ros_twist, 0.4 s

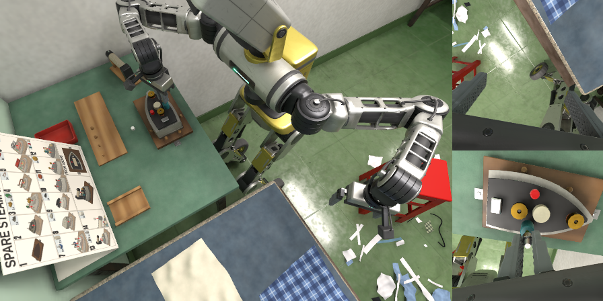R 310 -185 137, 0 0 -100, 27 -96 0, 14. L 90 479 146, 0 0 -100, 57 -82 0, 110. Base. Camera 463 395 863, -25 -35 -90, -79 61 -1

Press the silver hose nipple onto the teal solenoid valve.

right_twist: {linear: {x: 0.000, y: 0.000, z: -0.019}, angular: {x: 0.00, y: 0.00, z: 0.00}}
right_gripper: {position: 0.000}
left_twist: {linear: {x: 0.000, y: 0.000, z: 0.000}, angular: {x: 0.00, y: 0.00, z: 0.00}}
left_gripper: {position: 0.110}
cmd_vel: {linear: {x: 0.000, y: 0.000}, angular: {z: 0.000}}
